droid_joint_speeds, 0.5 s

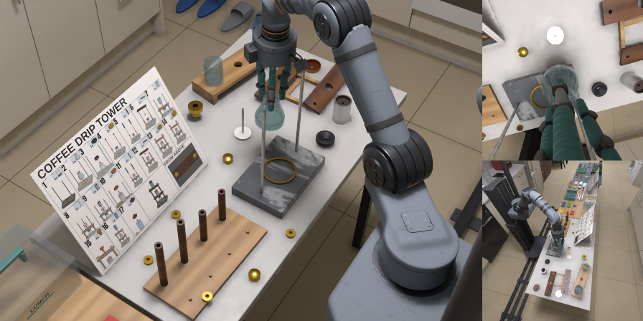R joints 47 -21 41 79 -19 70 -74, 561 -306 202, 1 0 -100, 48 -88 1, 41. Torso joints 770. Base. Camera -72 779 1369, 37 -56 -74, -83 -56 0

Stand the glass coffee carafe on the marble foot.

[0.05, -0.21, -0.11, 0.77, 0.25, -0.80, 0.59, 0.71, 0.000, 0.000, 0.000, 0.000]
